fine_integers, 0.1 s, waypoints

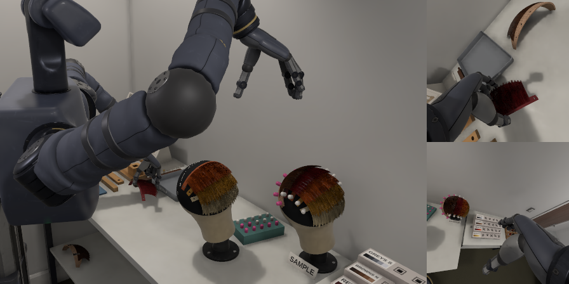R 487 -148 618, 0 0 -100, 100 0 0, 96, tips 15 -12 123, 21 106 124, 4 106 125, -13 107 122, -28 104 102. L 283 595 63, -31 -10 -95, -90 -28 32, 52, tips 15 -1 125, 16 -92 126, 6 -44 67, -10 -40 60, -21 -40 54. Base. Camera 189 -1001 849, 20 91 -36, 98 -21 3
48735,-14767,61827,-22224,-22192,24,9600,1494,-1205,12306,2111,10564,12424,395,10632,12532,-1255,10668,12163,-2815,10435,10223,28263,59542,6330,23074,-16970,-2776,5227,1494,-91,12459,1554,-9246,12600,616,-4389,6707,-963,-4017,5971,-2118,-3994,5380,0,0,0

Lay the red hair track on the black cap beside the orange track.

48736,-14839,61843,-22224,-22192,11,9600,1492,-1200,12307,2113,10562,12425,393,10631,12533,-1256,10666,12164,-2815,10434,10224,29707,57377,12464,22051,-19245,-2409,3811,1519,-1166,12549,1591,-8206,12677,615,-4387,6547,-968,-4073,5794,-2122,-4109,5159,0,0,10
